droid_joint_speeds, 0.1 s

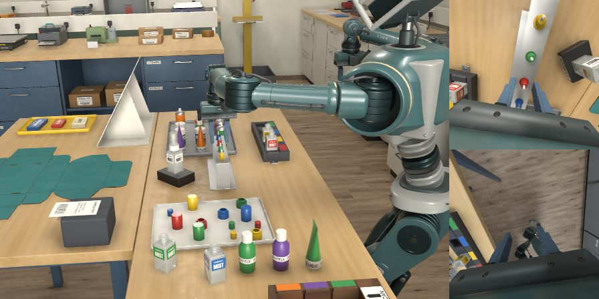R joints 127 95 -109 122 -82 107 -96, 308 -418 191, 0 0 -100, -82 -58 0, 52. L joints 94 28 -96 78 -86 87 -5, 540 140 110, 0 0 -100, 82 57 -1, 34. Torso joints 393. Base. Camera -260 1404 650, 49 -79 -36, -86 -52 -2

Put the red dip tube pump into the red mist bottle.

[0.00, 0.01, 0.00, 0.00, 0.00, 0.00, 0.00, 0.53, 0.00, 0.00, 0.00, 0.02, 0.00, 0.00, 0.01, 0.69, 0.000, 0.000, 0.000, 0.00]
